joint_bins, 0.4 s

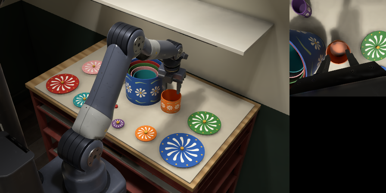R joints -3 47 69 2 55 -10, 626 39 114, 14 3 -99, 22 -98 0, 51. Torso joints 540. Base. Camera -366 -594 1038, 60 48 -64, 62 -78 0

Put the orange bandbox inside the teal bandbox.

128 137 132 128 115 128 119 128 128 128 128
